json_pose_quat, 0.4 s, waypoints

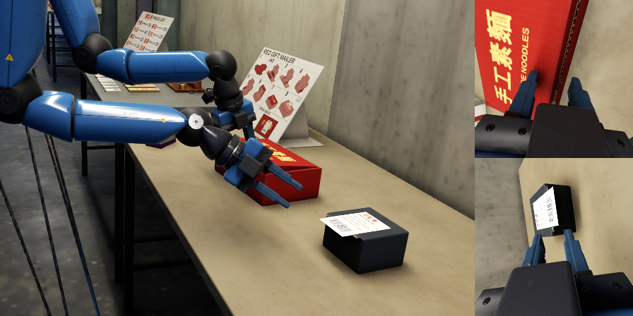R 510 -351 123, 77 -41 -49, -57 -7 -82, 30. L 536 -32 101, 34 5 -94, -93 -13 -34, 46. Base. Camera 66 -1172 503, 35 88 -32, 93 -35 8
{"right": {"position": [0.510, -0.351, 0.123], "rotation": [0.183, -0.561, 0.657, -0.468], "gripper": 0.030}, "left": {"position": [0.536, -0.032, 0.101], "rotation": [0.130, -0.744, 0.645, -0.113], "gripper": 0.046}, "base": [0.000, 0.000, 0.000]}

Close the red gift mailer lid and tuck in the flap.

{"right": {"position": [0.510, -0.351, 0.122]}, "left": {"position": [0.534, -0.032, 0.082], "rotation": [0.072, -0.752, 0.653, -0.062]}}
